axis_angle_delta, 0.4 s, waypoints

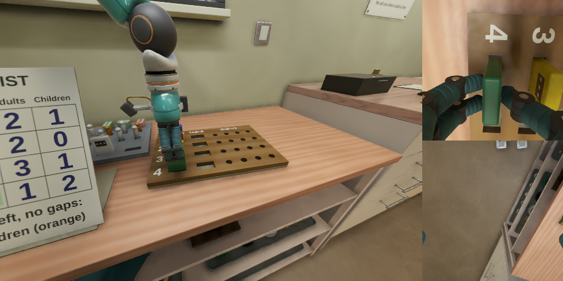R 318 -192 1294, 0 0 -100, 0 100 0, 126, tips 0 -75 146, 12 74 147, -12 74 147. L 305 330 858, 1 -2 -100, 54 84 -1, 11, tips 0 14 145, 12 -14 146, -12 -14 146. Base. Head 46 30. Camera 171 65 1059, 60 62 -51, 72 -70 0

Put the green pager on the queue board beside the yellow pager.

right position: 0.0 0.0 0.0
left position: 0.0 0.0 -1.0; rotation: 0.43 -0.56 0.70 0.1; gripper: 0.0; thumb: 0.0 -0.9 -0.4; index: 0.0 0.8 -0.3; middle: 0.0 0.8 -0.3
base: 0.0 0.0 0.0
